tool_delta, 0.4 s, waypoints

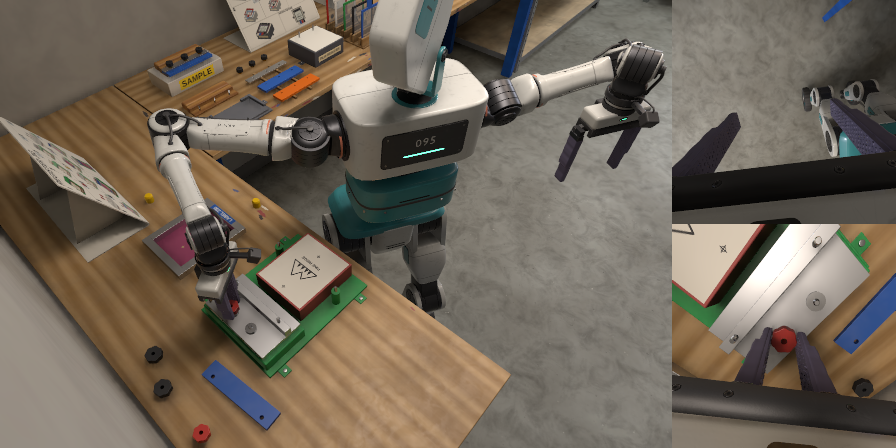R -263 942 579, 0 100 0, -16 0 -99, 34. L 555 737 806, 0 100 0, -96 0 -29, 128. Base. Camera 1026, -2 75 66, 100 2 0

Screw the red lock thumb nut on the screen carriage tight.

R500500500499501580512 L500500500 B500500500
